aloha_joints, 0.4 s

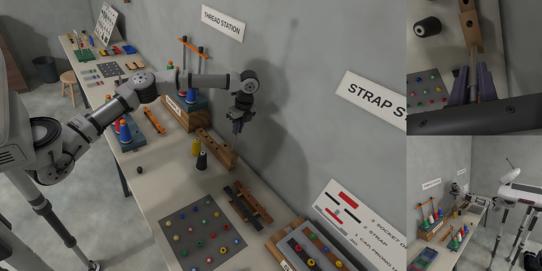R joints -23 106 95 58 74 95 -125, 885 -74 233, 0 1 -100, 100 0 0, 13. Torso joints 662. Base. Camera 345 -571 830, 45 60 -67, 84 -54 8
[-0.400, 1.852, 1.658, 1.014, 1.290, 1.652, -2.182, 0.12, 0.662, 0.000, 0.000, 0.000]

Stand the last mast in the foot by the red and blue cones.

[-0.348, 1.923, 1.634, 0.888, 1.258, 1.753, -2.126, 0.00, 0.662, 0.000, 0.000, 0.000]
